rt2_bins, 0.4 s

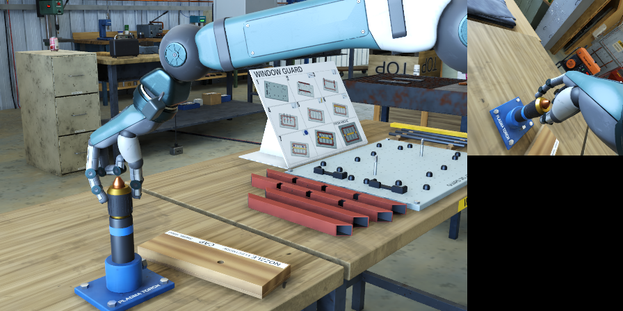R 693 216 163, 0 0 -100, 95 31 0, 11, tips -2 27 124, 32 62 125, 6 45 70. Camera 79 703 420, 61 -75 -25, -78 -63 0

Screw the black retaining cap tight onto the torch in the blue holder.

0 128 128 128 128 128 128 255 136 131 127 124 125 126 128 128 128
